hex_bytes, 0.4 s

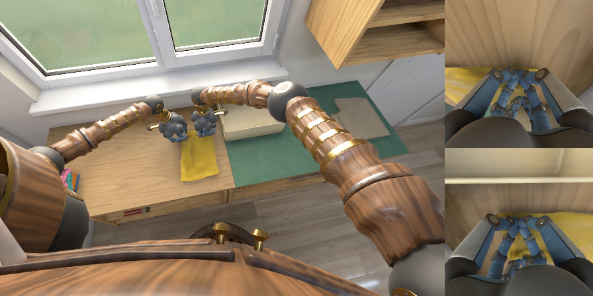R -86 917 586, 1 100 0, -56 1 -83, 7, tips 0 -14 177, 10 0 176, -1 13 177, -11 0 177. L -213 914 555, 24 97 4, -79 17 59, 2, tips 0 10 178, 10 0 178, 3 -11 176, -11 2 176. Base. Camera 1779, 0 88 47, 100 0 0

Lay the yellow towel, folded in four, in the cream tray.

8177E68007FF80E7FEF358007E680981B80580E7FD8198167E080680C7FC80880A800800800FFF800800800800800800800800800800800800800800800
